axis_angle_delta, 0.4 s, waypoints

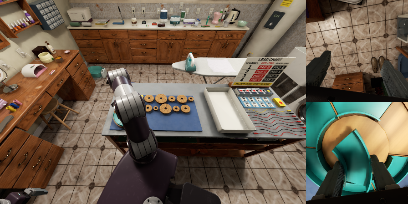R 348 -476 90, -2 0 -100, 91 -41 -2, 50. L 419 173 220, 0 0 -100, 0 100 0, 94. Base. Head -69 52. Camera -31 -72 849, 22 -57 -79, -93 -36 0

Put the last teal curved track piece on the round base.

right position: 8.9 -1.0 -0.7; rotation: -0.02 -0.04 1.00 12.8; gripper: 4.5
left position: 0.0 0.0 0.0; rotation: -1.00 -0.02 0.08 0.1
base: 0.0 0.0 0.0
head: 0.1 0.0
